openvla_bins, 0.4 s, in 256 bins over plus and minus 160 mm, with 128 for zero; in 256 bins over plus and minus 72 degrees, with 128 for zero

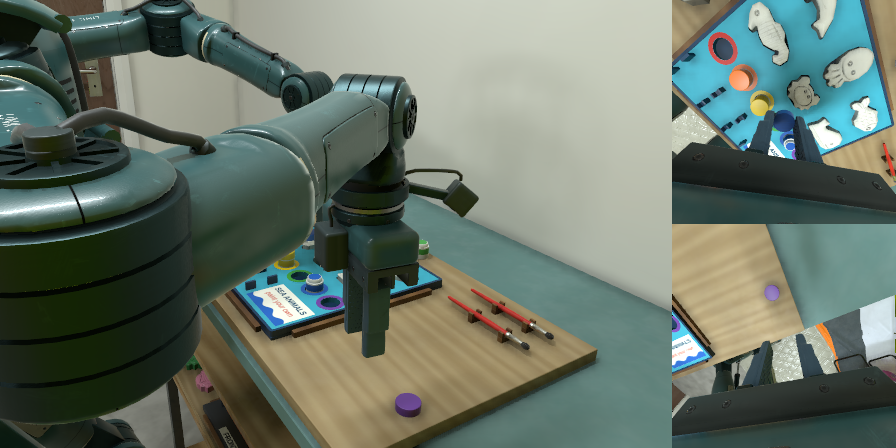R 27 103 533, -1 93 37, 36 35 -87, 33. L -42 9 869, -1 93 38, 97 10 -22, 27. Base. Camera 431, 1 -93 -38

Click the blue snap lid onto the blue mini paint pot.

128 128 128 128 128 128 76 135 158 85 128 128 128 43 128 128 128
